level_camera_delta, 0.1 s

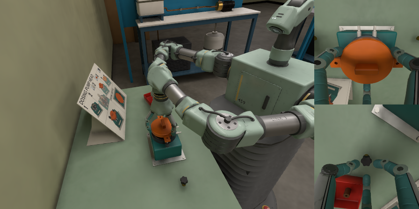R -19 598 754, 1 100 0, -99 1 -16, 33, tips 0 -25 146, 22 12 147, -21 12 147. L -10 531 547, 0 100 0, 66 0 -76, 106, tips 0 62 147, 53 -30 147, -53 -29 147. Base. Camera 669, -4 60 80, 100 7 0

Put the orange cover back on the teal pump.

R500500500500500500501t500499501i500500499m500500500 L500501499500500500485t500495500i482506500m516506500 B500500500
